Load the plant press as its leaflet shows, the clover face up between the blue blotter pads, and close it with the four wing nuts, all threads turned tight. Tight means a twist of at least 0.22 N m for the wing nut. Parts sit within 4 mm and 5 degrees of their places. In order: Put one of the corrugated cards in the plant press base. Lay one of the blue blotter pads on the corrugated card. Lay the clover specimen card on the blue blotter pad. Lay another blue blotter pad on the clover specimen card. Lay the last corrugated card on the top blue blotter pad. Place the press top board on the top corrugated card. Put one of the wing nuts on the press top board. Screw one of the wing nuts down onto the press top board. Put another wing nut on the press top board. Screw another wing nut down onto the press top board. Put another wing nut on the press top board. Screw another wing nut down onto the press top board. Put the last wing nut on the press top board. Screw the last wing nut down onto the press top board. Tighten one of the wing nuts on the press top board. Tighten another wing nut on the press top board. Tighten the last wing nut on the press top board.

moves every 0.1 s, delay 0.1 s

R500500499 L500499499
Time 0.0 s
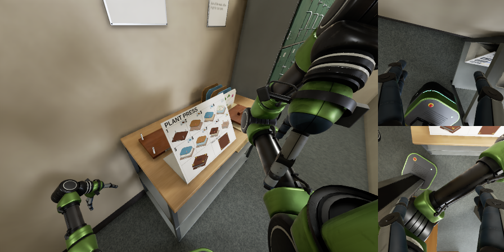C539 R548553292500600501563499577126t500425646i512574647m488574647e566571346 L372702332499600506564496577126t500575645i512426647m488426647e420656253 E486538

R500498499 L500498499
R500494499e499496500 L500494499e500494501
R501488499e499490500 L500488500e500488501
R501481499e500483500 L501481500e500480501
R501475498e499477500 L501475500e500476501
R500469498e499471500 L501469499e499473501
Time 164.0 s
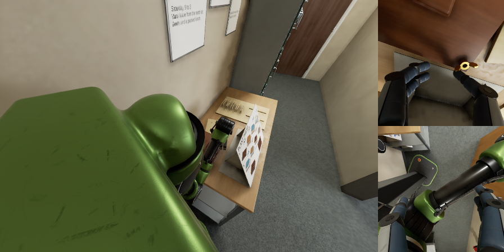C547 R572550195501600500587499451126t500425646i512574647m488574647e628569187 L554667371511599494530503595045t500533646i512471646m488471647e499659300 E566546

L481500511t500496499
L485500517
L492501521
L499501522t500502500
L506501519t500503501
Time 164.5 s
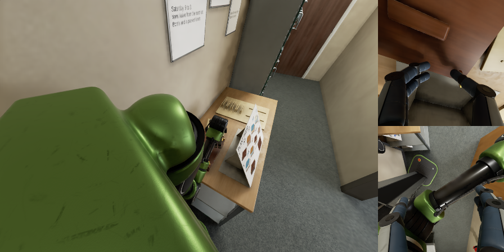C547 R572550195501600500587499451126t500425646i512574647m488574647e628569187 L548667375511599494530503595039t500526645i512471646m488471647e498659301 E566546

L512500515t500504501
L516500510t500505501
L519500504t500505501
L519500498
L518499492t500504501
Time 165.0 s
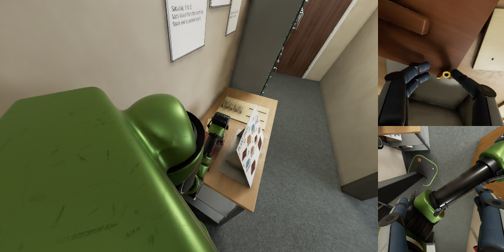C547 R572550195501600500587499451126t500425646i512574647m488574647e628569187 L553667381511599493530503595041t500529645i512471646m488471646e502657306 E566546

L514499486
L510499482
L503499480
L497499479t500498499
L490500481500501500500t500497499
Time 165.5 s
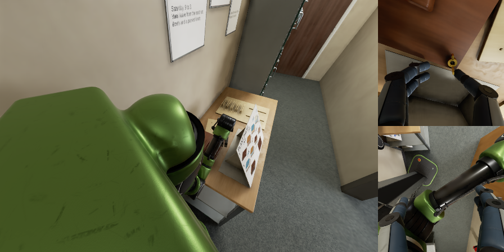C547 R572550195501600500587499451126t500425646i512574647m488574647e628569187 L558667376511599494529503596046t500534646i512471646m488471646e503657304 E566546

L484499485t500496499
L480499491t500495499
L478499497t500494499
L478500504
L480500512t500496500
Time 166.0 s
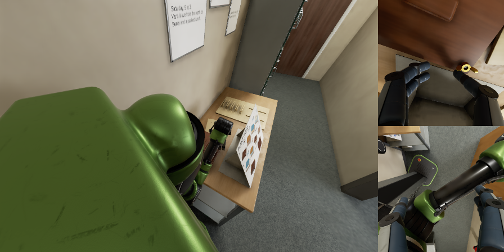C547 R572550195501600500587499451126t500425646i512574647m488574647e628569187 L553667370511599494530503595044t500532645i512471646m488471647e498659299 E566546

L486500518t500498500
L493500521
L501501521t500502501
L507501519t500503501
L512501515t500504501
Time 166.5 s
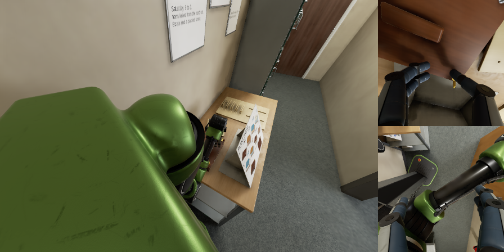C547 R572550195501600500587499451126t500425646i512574647m488574647e628569187 L548667377511599494530503595038t500525645i512471646m488471646e499658302 E566546

L516500510t500505501
L519500503t500506501
L520500497
L517499491t500504500
L514499486
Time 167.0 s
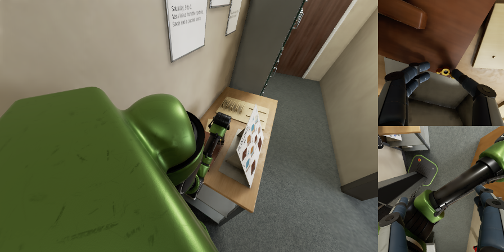C547 R572550195501600500587499451126t500425646i512574647m488574647e628569187 L554667380511599494530503595042t500530646i512471646m488471647e503657306 E566546

L508499482t500501500
L502499480
L496499480t500498500
L490499481t500497500
L484499485t500496499
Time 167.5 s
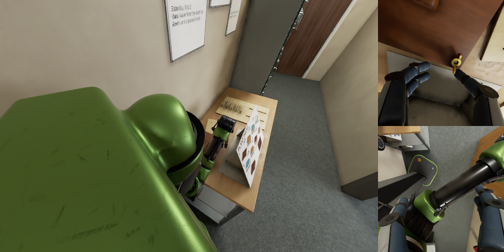C547 R572550195501600500587499451126t500425646i512574647m488574647e628569187 L558667374511599494530502595047t500534646i512471646m488471646e502658303 E566546

L480500490t500495499
L478499498t500494499
L478500505t500494499
L481500513
L486500518
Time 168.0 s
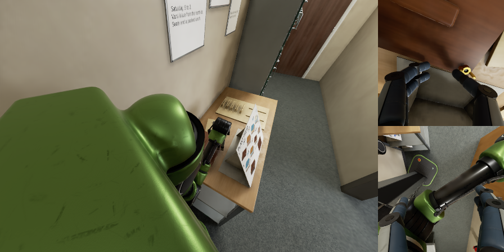C547 R572550195501600500587499451126t500425646i512574647m488574647e628569187 L551667371511599494531502595042t500529645i512471646m488471647e498659299 E566546

L493500521
L501500521t500502501
L508501519t500503501
L513501515t500504501
L517501509t500505501
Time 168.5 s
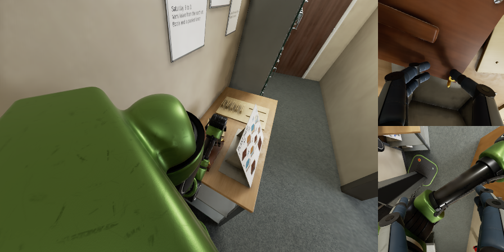C547 R572550195501600500587499451126t500425646i512574647m488574647e628569187 L549667379511599494530503595038t500526645i512471646m488471646e500658303 E566546

L519500503t500506501
L519500496
L517499490t500504501
L513499485
L508499482
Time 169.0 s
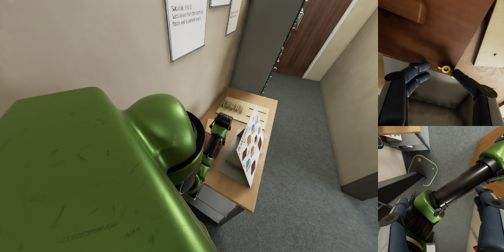C547 R572550195501600500587499451126t500425646i512574647m488574647e628569187 L556668380511599494530503595044t500532646i512471646m488471647e503657306 E566546

L502499480
L496499479t500498499
L489499481t500497499
L483499486t500496499
L479499492t500495499
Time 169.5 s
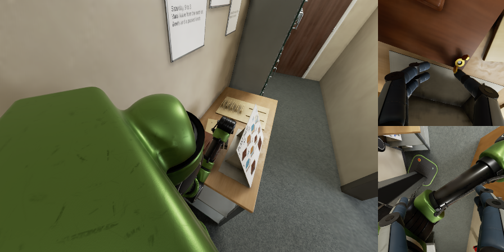C547 R572550195501600500587499451126t500425646i512574647m488574647e628569187 L557668372511599494530502595047t500534646i512471646m488471647e501658301 E566546

L478499499t500494499
L479500506t500494499
L481500513t500495499
L487501518
L493501521
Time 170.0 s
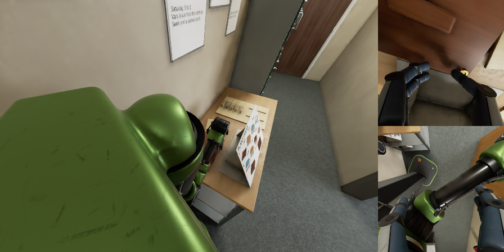C547 R572550195501600500587499451126t500425646i512574647m488574647e628569187 L549667372511599494531503595040t500527645i512471646m488471646e497659299 E566546

L502501521t500502501
L508500519t500503501
L510500513t500505501
L507500507t500505501
Lt500506501
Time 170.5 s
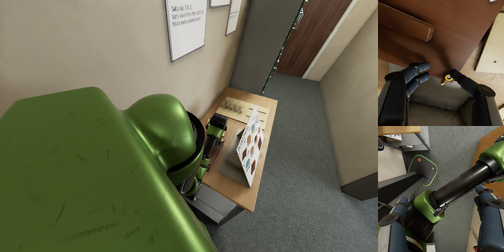C547 R572550195501600500587499451126t500425646i512574647m488574647e628569187 L550668380511599494530503595038t500526645i512471646m488471646e500658304 E566546

L501499501t500505501
Lt500505501
Lt500504501
hold
L500498499t500506501i500498500m500498500
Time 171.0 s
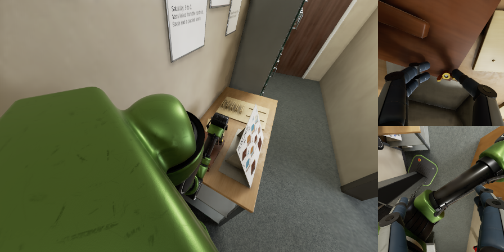C547 R572550195501600500587499451126t500425646i512574647m488574647e628569187 L551668381511599494530503595043t500530646i512471646m488471646e501657305 E566546

L500488499
L500476500500498499500t500505500m500498500
L500472504498492494500
L499476507495484489500t500499499
L499484510492477485500t500497499
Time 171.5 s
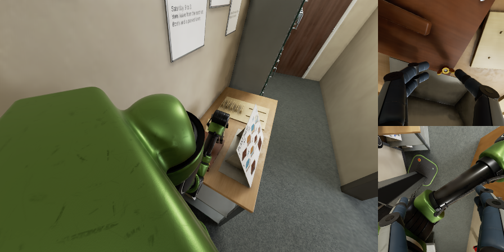C547 R572550195501600500587499451126t500425646i512574647m488574647e628569187 L551662381513599494528502596050t500536646i512469646m488469647e502657308 E566546

L499491512491474482500
L500495513491473481500
L500497513491473481500
L500497512490473481500t500499500
L500497512490473481500
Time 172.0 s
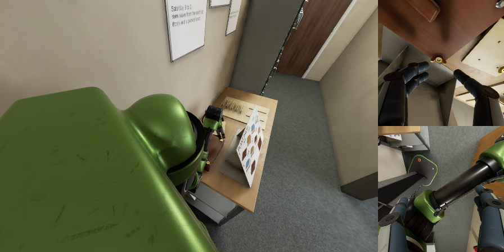C547 R572550195501600500587499451126t500425646i512574647m488574647e628569187 L552658386540591491494512599048t500534645i512469646m488469647e501656311 E566546

L500497513490472480500
L501497513490472480500
L501498512489473480500
L501498512489473481500
L501498512489474481500
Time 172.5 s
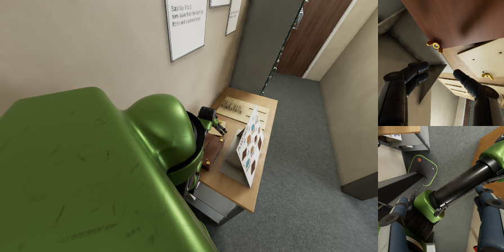C547 R572550195501600500587499451126t500425646i512574647m488574647e628569187 L553656391566575500462533586047t500533645i512469646m488469647e498657309 E566546

L501497512488474481500
L501497512488474480500
L501497513488474480500
L502497513488474480500
L502497513487474480500
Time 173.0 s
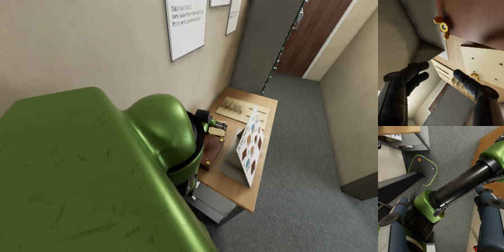C547 R572550195501600500587499451126t500425646i512574647m488574647e628569187 L554655397581556517447559560047t500533645i512469646m488469647e495658306 E566546

L502497512487474480500
L503497512487474480500
L503497513487475480500
L503497513486475480500
L503498513485475480500
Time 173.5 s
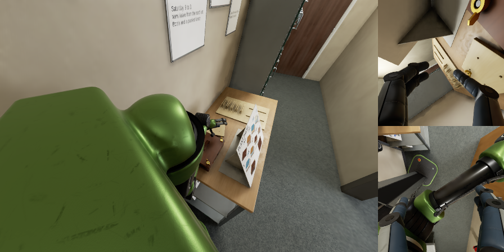C547 R572550195501600500587499451126t500425646i512574647m488574647e628569187 L556654404584536541451583527047t500533645i512469646m488469647e494658303 E566546

L503498513485475481500
L504499513485476481500
L504501513484476481500
L504504513483476481500
L503506512483476481500
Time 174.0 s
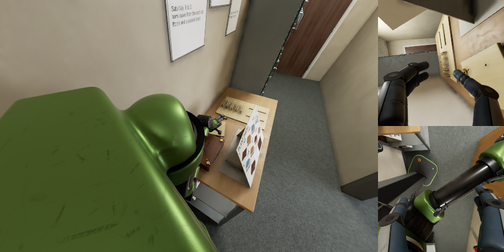C547 R572550195501600500587499451126t500425646i512574647m488574647e628569187 L558653410574525563473596492047t500533645i512469646m488469647e495659303 E566546

L503507512483476482500
L504507512482477482500
L504507512482477483500
L504507512481477483500
L504507512481476483500
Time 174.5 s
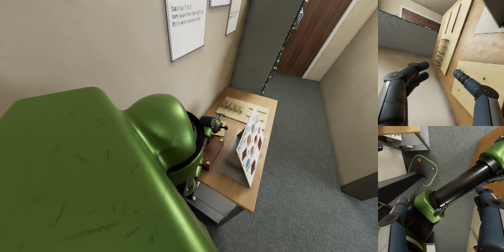C547 R572550195501600500587499451126t500425646i512574647m488574647e628569187 L559656416555526579507593464047t500533645i512469646m488469647e496658304 E566546

L504507513481476483500
L504507513481476484500
L504507513480477484500
L504506513480477484500
L503506513479476485500
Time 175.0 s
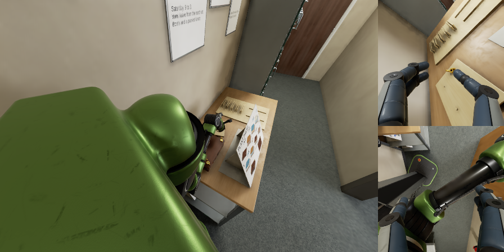C547 R572550195501600500587499451126t500425646i512574647m488574647e628569187 L561660422534539586543574449047t500533645i512469646m488469647e500656310 E566546

L503506513479476485500
L503506512479476486500
L503506512479477486500
L504505513479477487500
L504505513478476487500
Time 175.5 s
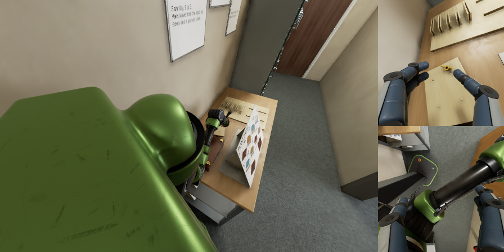C547 R572550195501600500587499451126t500425646i512574647m488574647e628569186 L562663427515559579574546451047t500533645i512469646m488469647e505653319 E566546

L503505513477476488500
L503505513477476488500
L502505513477477489500
L502505513476477490500
L502505513476477491500
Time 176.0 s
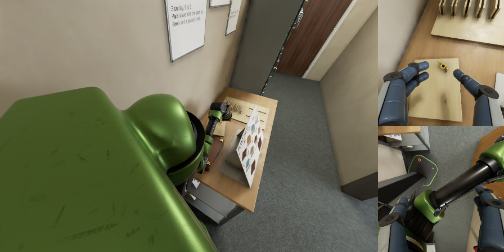C547 R572550195501600500587499451126t500425646i512574647m488574647e628569186 L563666432503581559594517471047t500533645i512469646m488469647e510646331 E566546

L502504513475477492500
L503504512474477493500
L502504512473478495500
L502504511473480497500
L501502509476484499500
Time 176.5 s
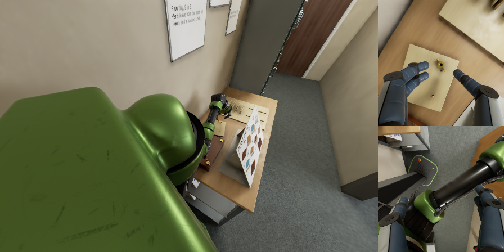C547 R571550195501600500587499451126t500425646i512574647m488574647e628569186 L564670437499597525600501501047t500533645i512469646m488469647e514634345 E566546

L500501506481488501500
L500499502489493501500
hold
hold
L499499499500500500500
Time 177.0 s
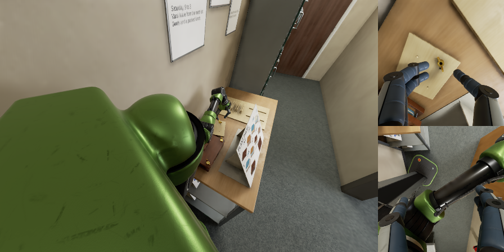C547 R571550195501600500587499451126t500425646i512574647m488574647e628569186 L565671439497600499598503517047t500533645i512469646m488469647e517620356 E566546

L499499499
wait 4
L500498498
hold
L500498498
hold
hold
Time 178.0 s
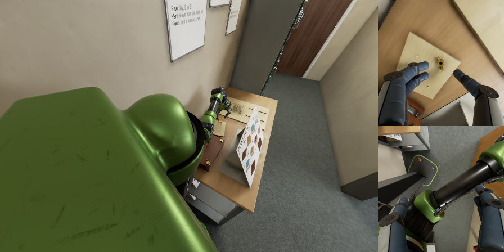C547 R571550195501600500587499451126t500425646i512574647m488574647e628569186 L565671439497600499598504517047t500533645i512469646m488469647e517620356 E566546

L499505498t500495500i500505500m500505500
L499512498
L498517498m500505500
L499518499t500495500i500505500m500505500
L499517499t500495500i500504500m500505500
L499516498i500504500m500505500
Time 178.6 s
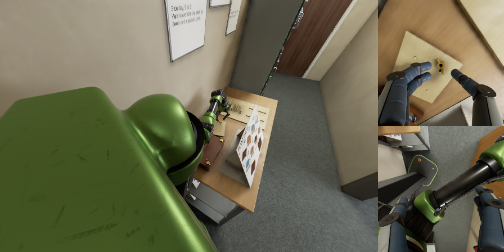C547 R571550195501600500587499451126t500425646i512574647m488574647e628569186 L564676439496600499598504517037t500528645i512474646m488474646e517621356 E566546

L499515498t500495500i500504500m500505500
L499513498t500496500i500504500m500505500
L499508499t500496500i500504500m500505500
Lt500496500i500504500m500505500
Lt500496500i500504500m500505500
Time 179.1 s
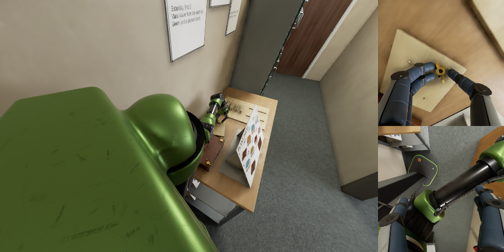C547 R571550195501600500587499451126t500425646i512574647m488574647e628569186 L565682439497600499598503517023t500521645i512480646m488481646e517621356 E566546

Lt500496500i500504500m500505500
Lt500495500i500504500m500505500
Lt500495500i500504500m500505500
Lt500495500i500505500m500505500
L498502498t500494500i500505500m500505500
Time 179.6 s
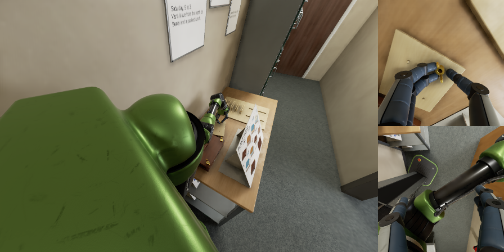C547 R571550195501600500587499451126t500425646i512574647m488574647e628569186 L565682439497600500598503517014t500518646i512485646m488488647e517621356 E566546

Lt500494500i500505500m500505500
Lt500498499i500501500m500503500
Lt500494497i500504498m500503498
Lt500490495i500507497m500506497
L498496498t500487495i500508497m500507496
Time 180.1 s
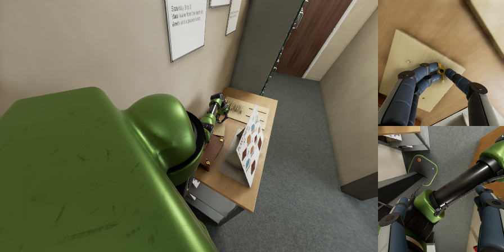C547 R571550195501600500587499451126t500425646i512574647m488574647e628569186 L565682439497600500598503517009t500516646i512488647m488492647e517621356 E566546

L497484498t500489496i500507497m500506497
L492469492500496500500t500491497
L483457481500491500500t500493497m500505498
L471453467499484501500t500494498
L461453456499479502500m500504499
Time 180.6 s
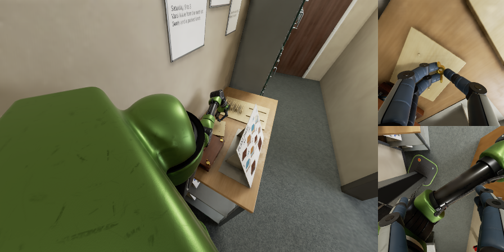C547 R571550195501600500587499451126t500425646i512574647m488574647e628569186 L561672436497600499597503523006t500513645i512488647m488493646e515625353 E566546

L454459449499476502500
L450470444499474502500
L448483442498473501500i500507497m500504498
L448498441498473501500
L452507446498476502500
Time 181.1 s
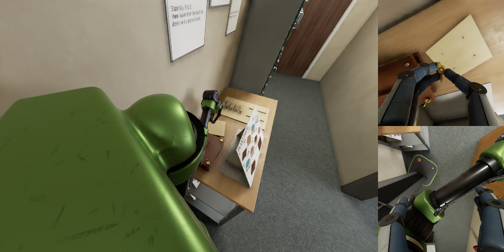C547 R571550195501600500587499451126t500425646i512574647m488574647e628569186 L542659415496600498583505555006t500514645i512488646m488493646e506643337 E566546

L460511454498481502500
L471509467499486502500
L484505481499492501500
L493502492
hold
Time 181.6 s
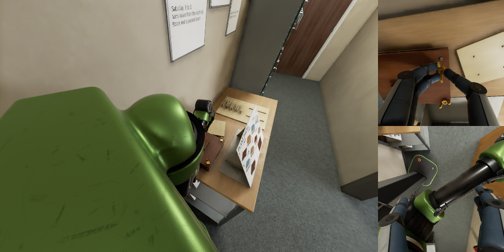C547 R572550195501600500587499451126t500425646i512574647m488574647e628569187 L529662400496600495568506573006t500514645i512488646m488493646e499653321 E566546

hold
hold
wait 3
L499500500
hold
hold
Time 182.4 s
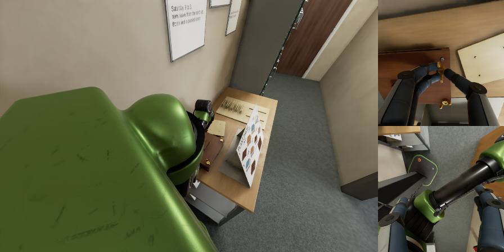C547 R572550195501600500587499451126t500425646i512574647m488574647e628569187 L529663399495600495568507573006t500514645i512488646m488493646e499653320 E566546

hold
L497502502500500501500
L495505504
L494508505500500502500
L494509504
L496508502
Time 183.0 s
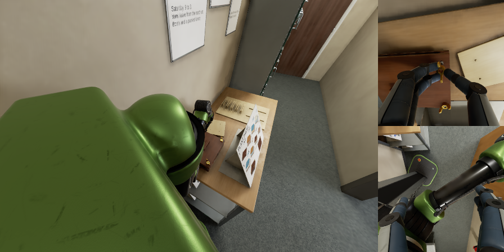C547 R572550195501600500587499451126t500425646i512574647m488574647e628569187 L527665401494600495568508573006t500514645i512488646m488493646e499653321 E566546

L498507501501500501500
L499505500
L499505499
L499505499
L499505499
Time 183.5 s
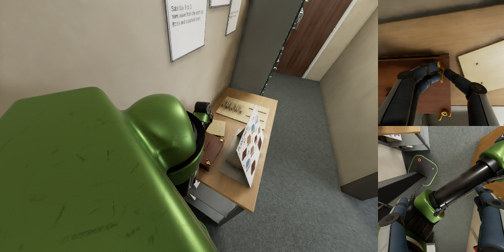C547 R572550195501600500587499451126t500425646i512574647m488574647e628569187 L527668401492600495568509573006t500514645i512488646m488493646e498653319 E566546

hold
hold
Lt500494498i500508497m500503499
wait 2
L499499500500500499500t500497499i500504498m500502499
L499497501501500498500t500499500i500501500m500501500
L498496501502500499500t500502500i500498500m500499500
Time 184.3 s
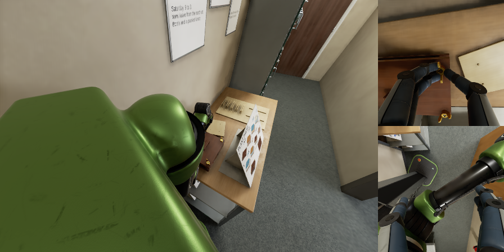C547 R572550195501600500587499451126t500425646i512574647m488574647e628569187 L527669402493600495568508573007t500514645i512488646m488493646e498654319 E566546

L498494500504500501500t500503500i500497500m500497500
L499494498505500503500t500504500i500496500m500496500
L500494495505500504500t500508500i500492500m500488500
L501497492504500504500t500514500i500486500m500480500
L502498489503501503500t500511500m500483500
